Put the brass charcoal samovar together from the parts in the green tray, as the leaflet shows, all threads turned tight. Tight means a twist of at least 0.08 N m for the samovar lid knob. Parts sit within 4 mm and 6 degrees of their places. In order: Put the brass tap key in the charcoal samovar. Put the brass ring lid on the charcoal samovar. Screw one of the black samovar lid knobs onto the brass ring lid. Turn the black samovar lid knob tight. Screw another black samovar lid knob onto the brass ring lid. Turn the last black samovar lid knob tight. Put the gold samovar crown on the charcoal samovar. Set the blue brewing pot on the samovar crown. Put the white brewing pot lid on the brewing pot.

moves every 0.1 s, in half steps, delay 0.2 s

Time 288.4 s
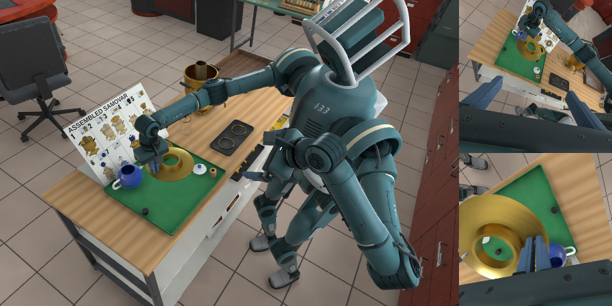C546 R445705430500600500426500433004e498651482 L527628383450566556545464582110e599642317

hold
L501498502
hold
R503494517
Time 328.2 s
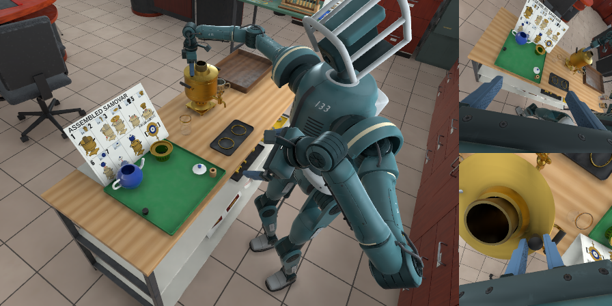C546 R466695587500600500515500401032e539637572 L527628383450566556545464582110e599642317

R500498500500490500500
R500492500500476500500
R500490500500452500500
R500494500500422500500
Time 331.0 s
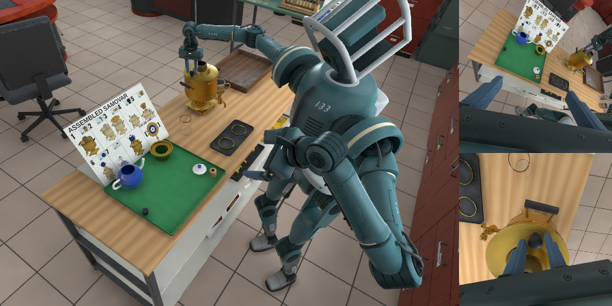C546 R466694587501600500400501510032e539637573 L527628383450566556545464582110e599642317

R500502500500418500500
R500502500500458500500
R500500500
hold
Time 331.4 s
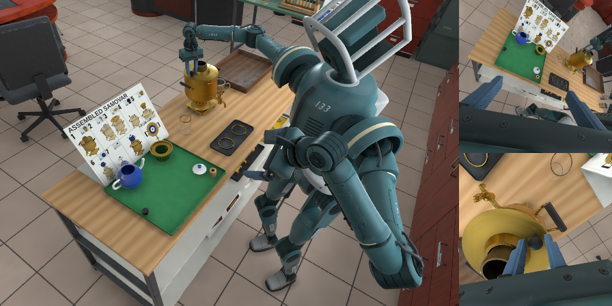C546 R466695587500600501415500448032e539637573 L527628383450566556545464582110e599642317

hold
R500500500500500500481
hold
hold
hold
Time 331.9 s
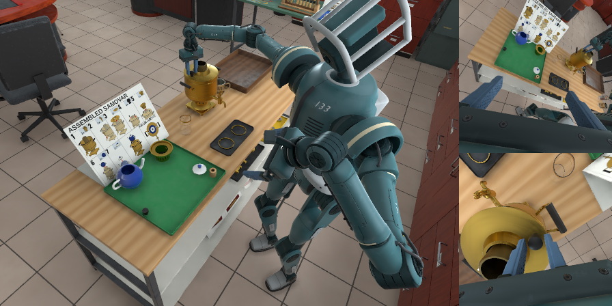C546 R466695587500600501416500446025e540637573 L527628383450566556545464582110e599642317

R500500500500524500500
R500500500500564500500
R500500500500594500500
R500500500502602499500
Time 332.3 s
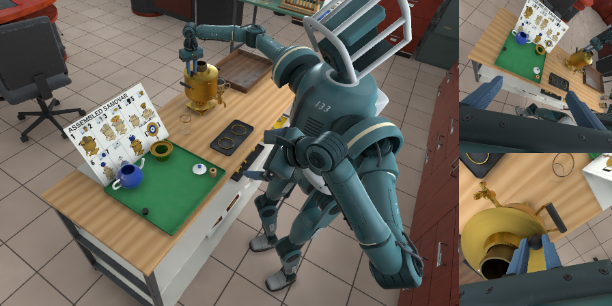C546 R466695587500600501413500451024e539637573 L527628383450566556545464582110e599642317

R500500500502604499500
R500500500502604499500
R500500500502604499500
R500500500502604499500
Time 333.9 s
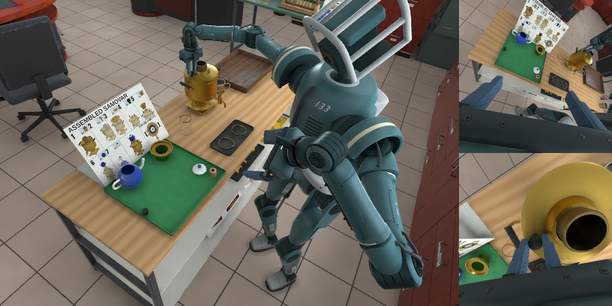C546 R466695587500600500580500560024e539637572 L527628383450566556545464582110e599642317

R502500499503606498500
R503500501503606498500
R500500500502604499500
R500500500500604500500
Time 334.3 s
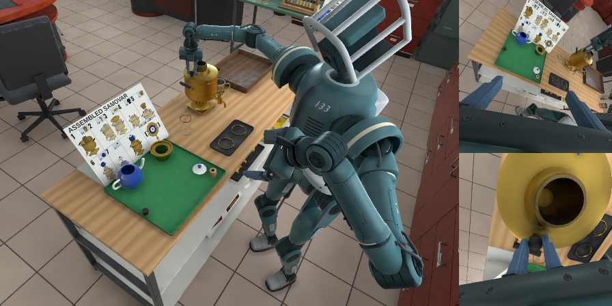C546 R466695587500600500599500488024e539637573 L527628383450566556545464582110e599642317

R502500499500582500500
R503500501500542500500
hold
R502500499
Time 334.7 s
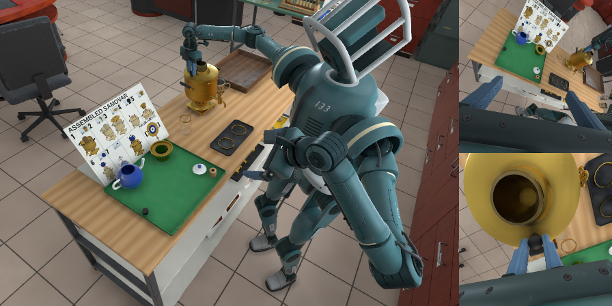C546 R466695587500600500566500425024e539637573 L527628383450566556545464582110e599642317

hold
R502500499501502497510
R502500499499502498508
R502500499500500500500
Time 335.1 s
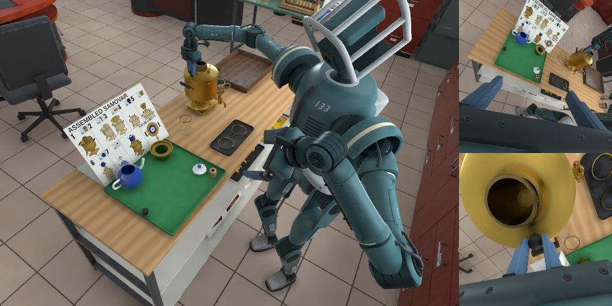C546 R466695587500600501564500423024e539637572 L527628383450566556545464582110e599642317

hold
hold
hold
R500474500
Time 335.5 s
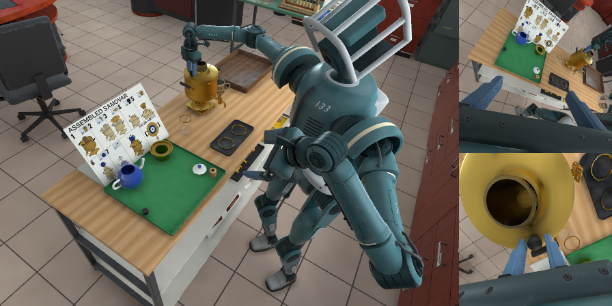C546 R466695587500600501564500423032e539637573 L527628383450566556545464582110e599642317

R498448497500500500505
R495438484500494500500
R490446469500484500500
R486470447500474500500
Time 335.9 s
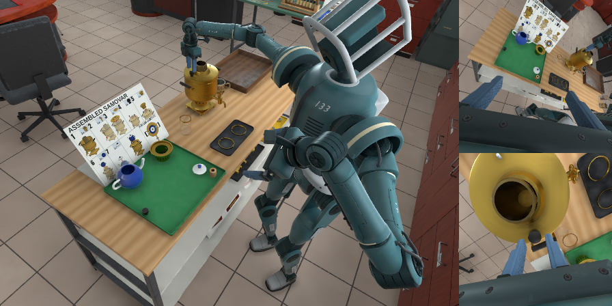C546 R466687586500600500565500424037e539636573 L527628383450566556545464582110e599642317

R485498434500466500500
R485514431499462498500
R488516436499462498500
R491518440498462501500
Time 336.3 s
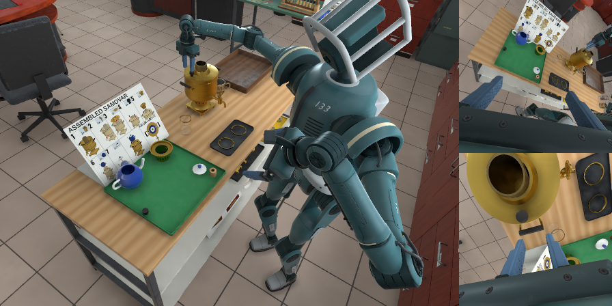C546 R463684575500600501579500438037e537638572 L527628383450566556545464582110e599642317

R493518443498462501500
R493520448500460500500
R492520450500460500500
R492520450500462500500e487512491
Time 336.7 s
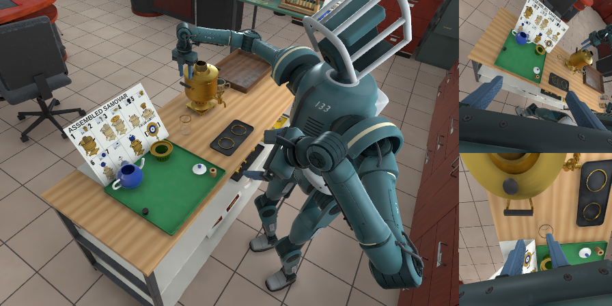C546 R461687563500600500593500463037e535642570 L527628383450566556545464582110e599642317

R494520452497462499500
R495520454497462499500
R496520455500462500500
R496520455500462500500
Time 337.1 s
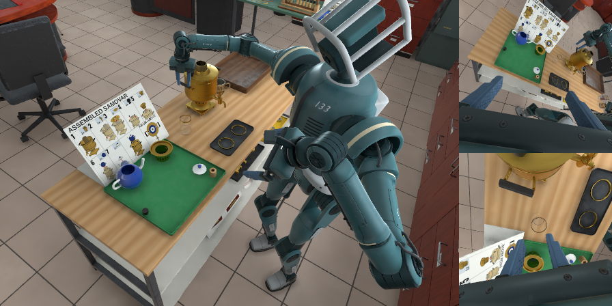C546 R459692551500600500600500494037e532647567 L527628383450566556545464582110e599643317

R494520457500462500500
R495520458500462500500
R495520458500462500500
R496520460498462501500
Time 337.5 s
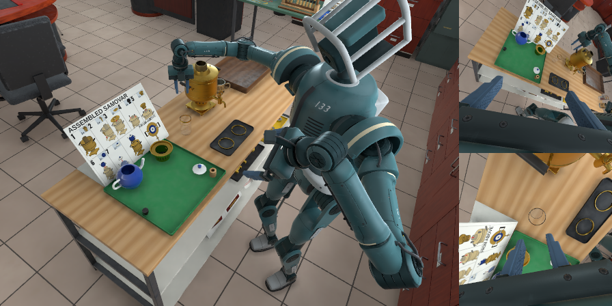C546 R458696543500600501598499519037e529650565 L527628383450566556545464582110e599643317

R496520460498462501500
R496520460500460500500
R495522458500460500500
R494522461500462500500
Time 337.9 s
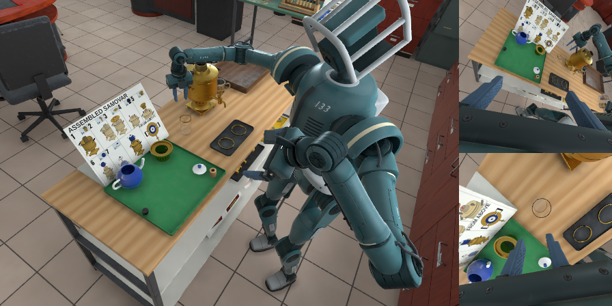C546 R457701533500600500587500550037e526654561 L527628383450566556545464582110e599643317

R495522463500462500500
R497522462499462498500
R496522460499462498500
R494522461500462500500
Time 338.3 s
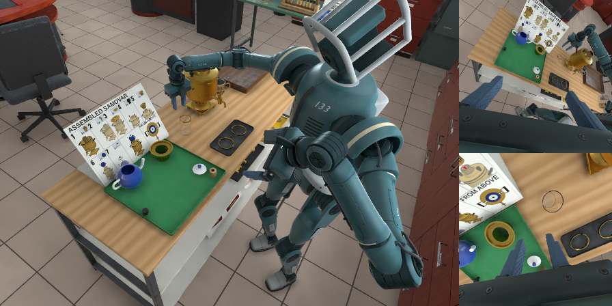C546 R456705526500600501572499570037e524657559 L527628383450566556545464582110e599643317

R494522461498462501500
R496522460498462501500
R496522460500462500500
R496524460500462500500
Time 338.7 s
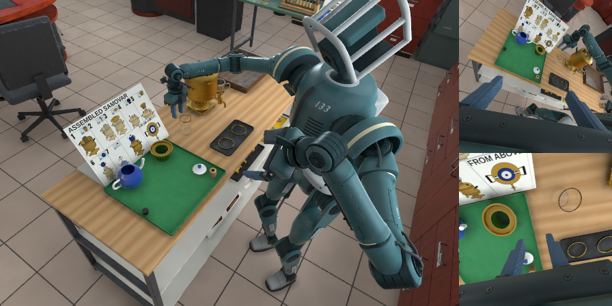C546 R455711516500600500546500589037e520661553 L527628383450566556545464582110e599643317

R496526460500462500500
R496526460500462500500
R496526460498462501500
R495526458498462501500
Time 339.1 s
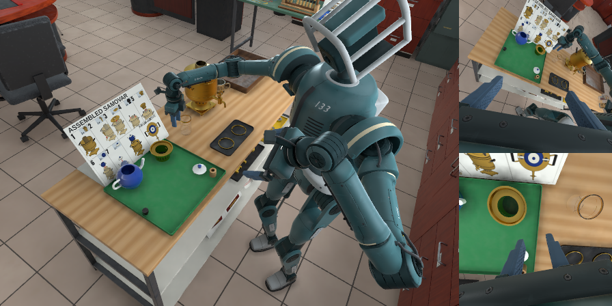C546 R454715509501600501523499597037e517663549 L527628383450566556545464582110e599643317

R495526458500462500500
R494528457500462500500
R494530457500462500500
R494532457500462500500
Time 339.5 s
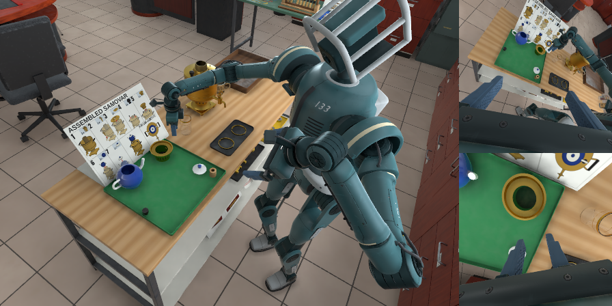C546 R453721500500600500494500600037e514666544 L527628383450566556545464582110e599642317

R494534452500460500500
R492536450500460500500
R492538450498462501500
R491542449498464501500
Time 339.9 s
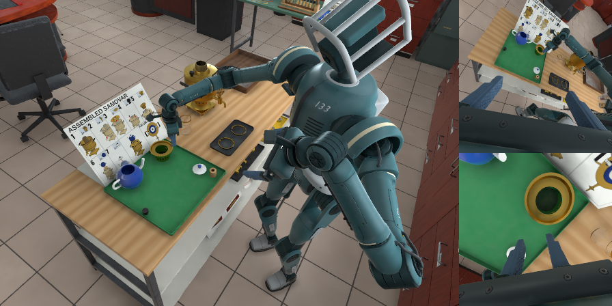C546 R452729489501600501462499593037e510670534 L527628383450566556545464582110e599642317

R493546448500464500500
R493540455500470500500
R493530467500480500500
R497516483500490500500
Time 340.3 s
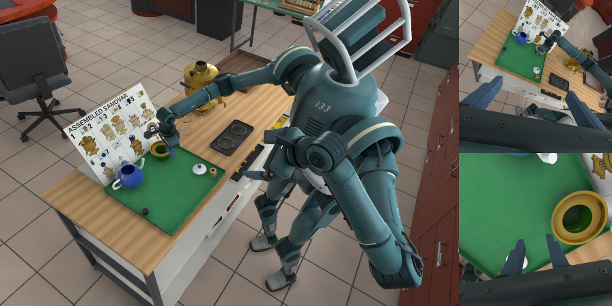C546 R450739478501600500440500580037e508673524 L527628383450566556545464582110e599642317

hold
hold
hold
hold
B504502504
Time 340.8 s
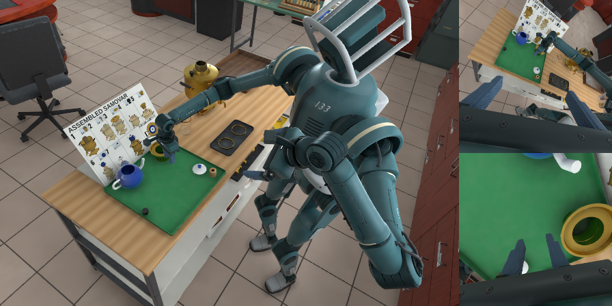C546 R449741476501600501436500577037e507673521 L527628383450566556545464582110e599643317

B514509517
B527518534
B537526548
B542530554
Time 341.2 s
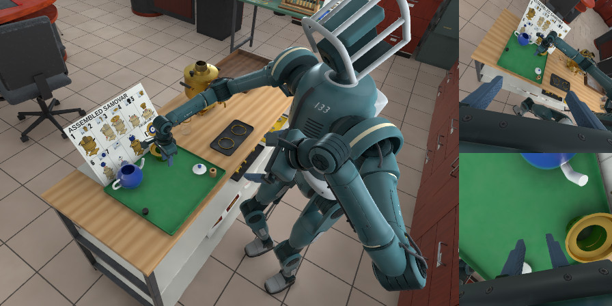C546 R446740469500600500434500575037e504673517 L527628378448566554542464583110e599643315

B542529553
B535524544
B523516530
B509507512
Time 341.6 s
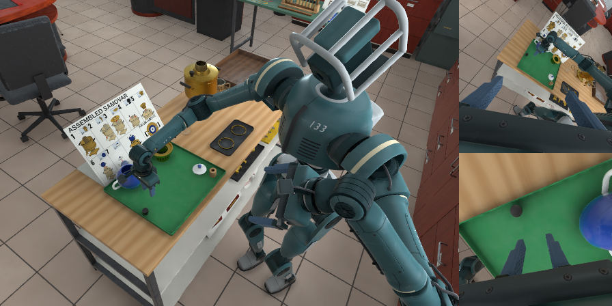C546 R433741426501600501423500564037e484673485 L527628348440566546529464589110e608642300

R500498504498500501500
hold
hold
hold
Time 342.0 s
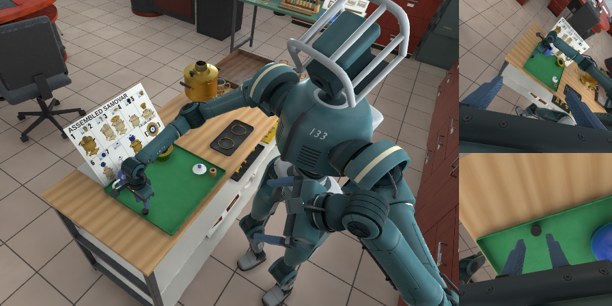C546 R432741417500600500421500562037e479673473 L528628343439566544526464590110e612643294

hold
hold
hold
hold
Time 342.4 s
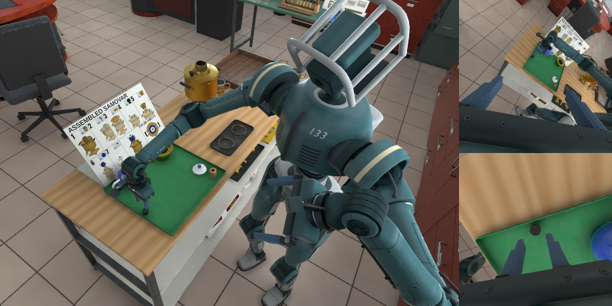C546 R432741417500600500421500562037e479673473 L528628342439566544526464590110e612643294

R500526500
R503550501
R503556501
R500546500498500501500
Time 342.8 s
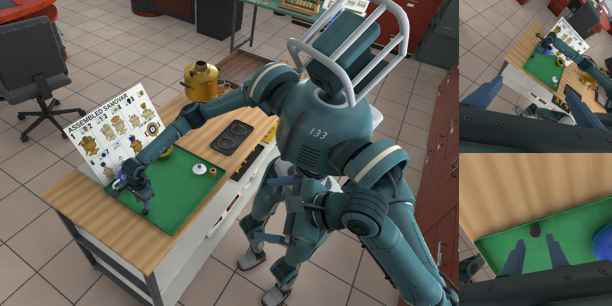C546 R432744417500600500421500561037e479674472 L528628342439566544526464590110e612642294

R500540500
R500534500
R500520500
hold
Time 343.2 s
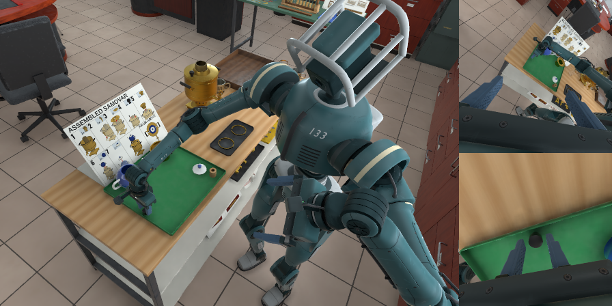C546 R432754416500600500421500562037e481677469 L528628342439566544526464590110e612643294

hold
R502500499500500500475
hold
hold
hold
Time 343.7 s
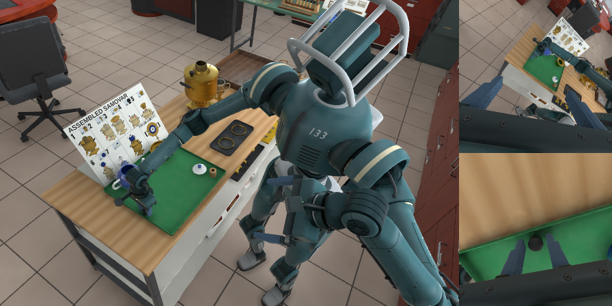C546 R432756417500600500421500562032e481678468 L528628342439566544526464590110e612643294

hold
hold
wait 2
R500480500
R498456501
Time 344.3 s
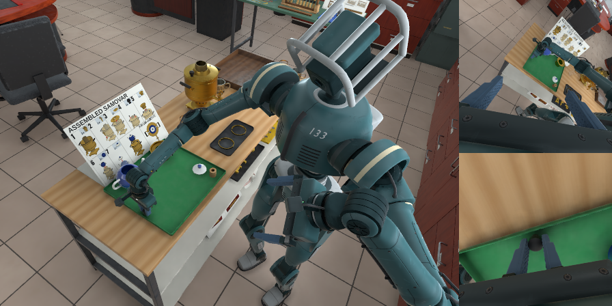C546 R432756417500600500421500562024e481678468 L528628342439566544526464590110e612643294

R498434501
R500420500
R498414501
R499418503
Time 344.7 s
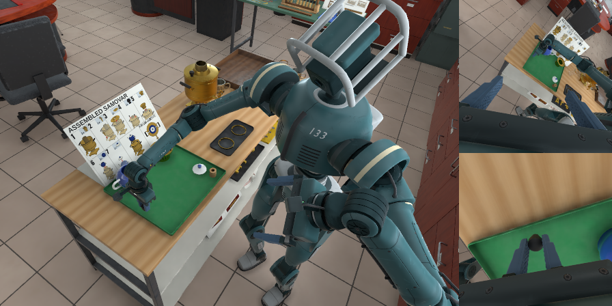C546 R432743416500600500421500561024e479674473 L528628342439566544526464590110e612643294

R500436500
R500458500
R500478500
hold
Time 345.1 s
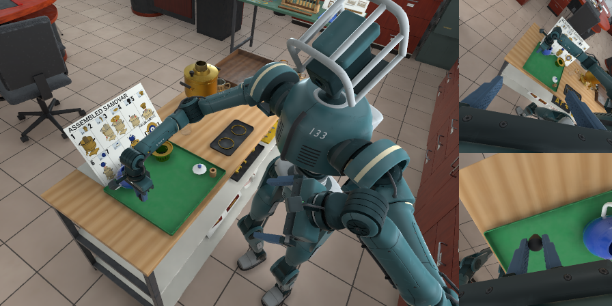C546 R432729417500600500421500561024e477669477 L528628342439566544526464590110e612643294

hold
hold
B498499496
B494495485
B487490469
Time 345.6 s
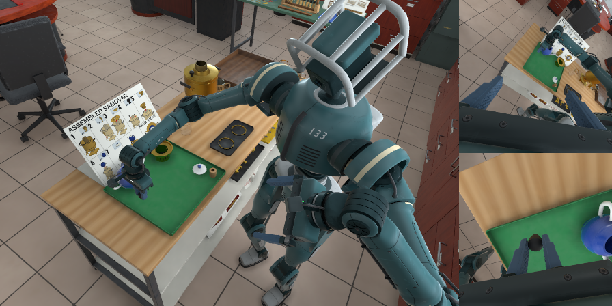C546 R432728417500600500421500562024e476669477 L528628342439566544526464590110e612643294

B481486453
B476483441
B473481434
B471479430
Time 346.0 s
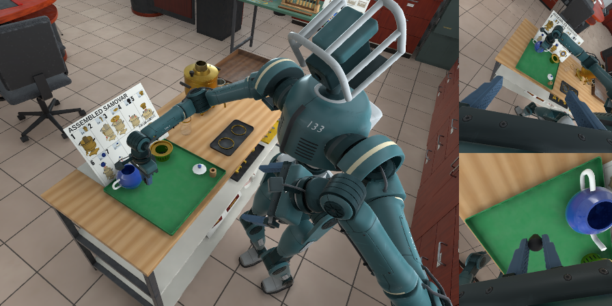C546 R436728445500600500430500571024e487669499 L521628359445566552537464586110e599643300

B471480431
B473482436
B478484446
B484488458
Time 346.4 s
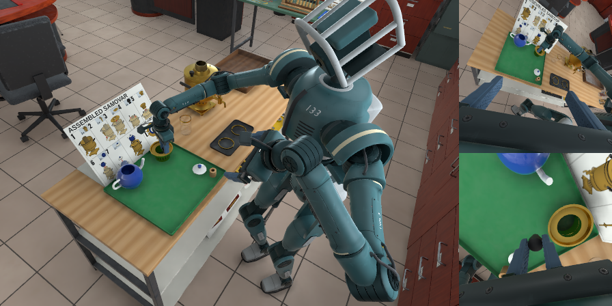C546 R449728489500600499445500584024e510669531 L515628387457566561553464576110e579643314

B490492474
B496497489
hold
hold
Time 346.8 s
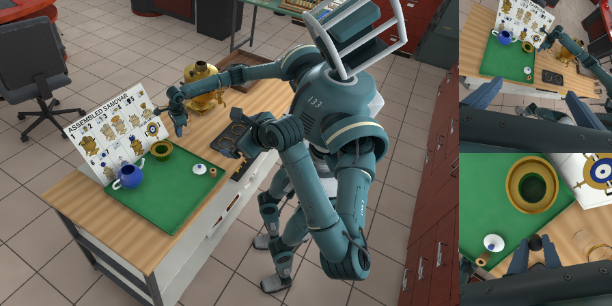C546 R457728506500600499453501588024e522669542 L514628399462566565560464572110e572642320

hold
hold
hold
hold
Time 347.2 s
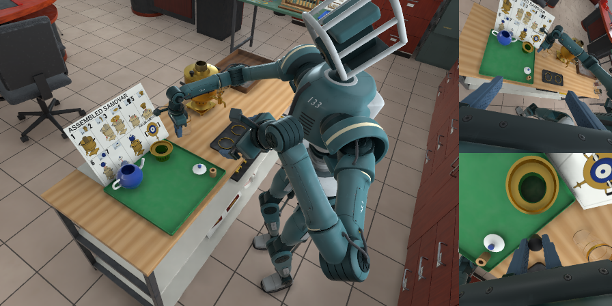C546 R457728505500600500453500588024e522669542 L514628399462566565560464572110e572643321

R500498504500498500500
R505488523500492500500
R513474546500482500500
R519462571500474500500
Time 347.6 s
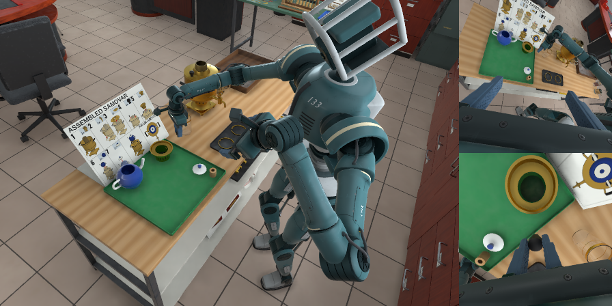C546 R457728506500600500452500588024e522669543 L514628399462566565560464572110e572643321

R521454586499466498500
R522448592499464498500
R521446590500462500500
R522448588500462500500
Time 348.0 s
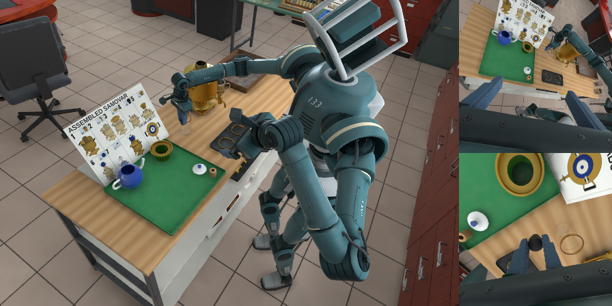C546 R461719522500600500435500576024e527664553 L514628399462566565560464571110e572643321

R524448587500462500500
R524446587499462498500
R523448585501462497500
R522450583502462499500
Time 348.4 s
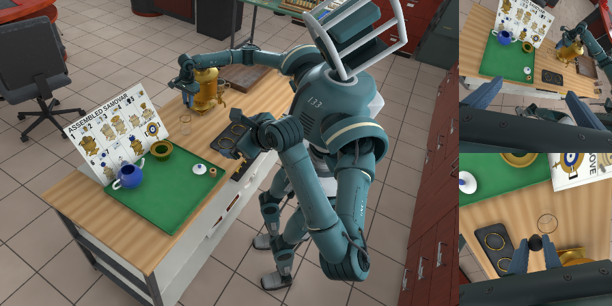C546 R466708541499600500416500554024e535656565 L514628399462566565560464571110e572643321

R523450582500462500500
R523448582500462500500
R523448582500462500500
R523450582500462500500
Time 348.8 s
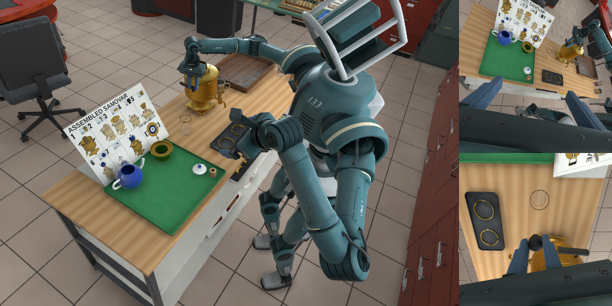C546 R471696558500600500404500529024e543648573 L514628399462566565560464571110e572643321

R524452584500462500500
R525452586500462500500
R525456586499462498500
R528460589502462499500
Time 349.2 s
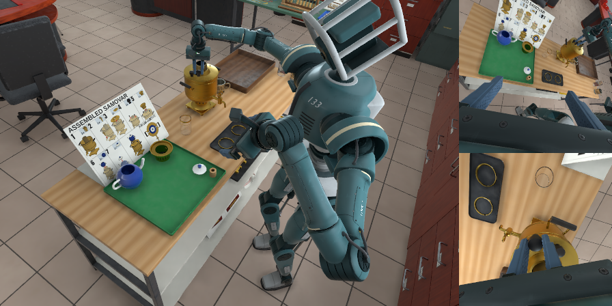C546 R477684578500600500400500498024e551641578 L514628399462566565560464572110e572643321

R528466593502462499500
R527480599500462500500
R525498600500462500500
R520528592500462500500
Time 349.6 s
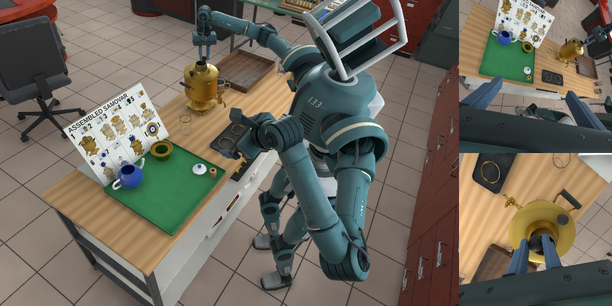C546 R483678595500600500403500474024e554639579 L514628399462566565560464571110e572643321

R514552579502464499500
R506558555502472499500
R501548532503480501500
R500526514
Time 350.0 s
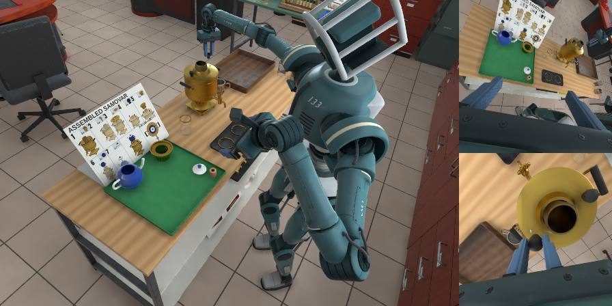C546 R487686615501600499414500448024e551640578 L514628399462566565560464572110e572643321

R499510503500496500500
hold
R499500498
hold
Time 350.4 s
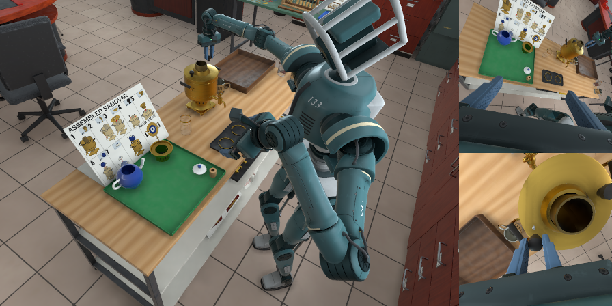C546 R487689617500600500417500444024e551640578 L514628399462566565560464572110e572643321

hold
R506504494
R513508487
R513512487
R507516493
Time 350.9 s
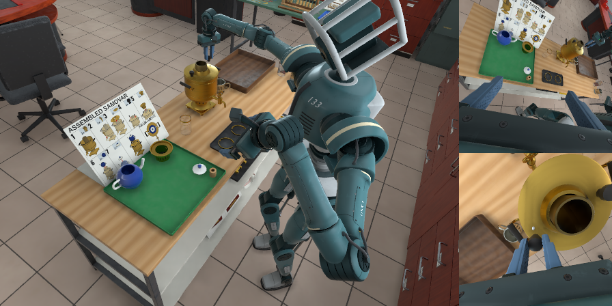C546 R488690616500600500417500444024e553640579 L514628399462566565560464572110e572643321

R502520496
R502520499
R501518502
R500516500
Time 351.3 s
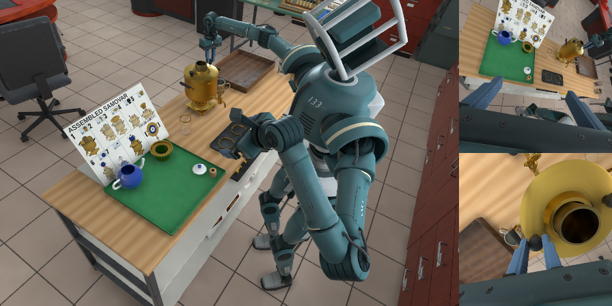C546 R489693614500600500417500444024e555640580 L514628399462566565560464572110e572643321

R500512500
hold
hold
hold
